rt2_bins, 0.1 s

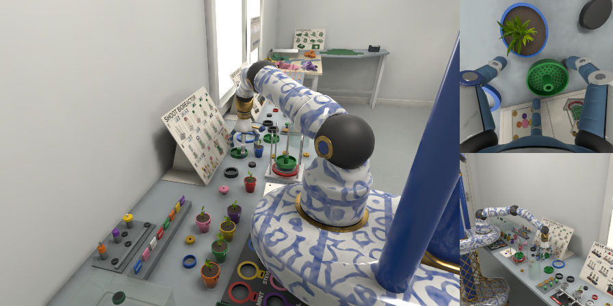R 478 -465 28, 1 0 -100, 63 77 1, 106, tips 0 -61 147, 53 31 147, -53 31 147. Base. Camera 47 539 602, 39 -78 -48, -90 -44 -2

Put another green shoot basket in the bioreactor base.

0 128 128 125 128 128 128 63 128 128 128 128 128 128 128 128 128 128 128 128
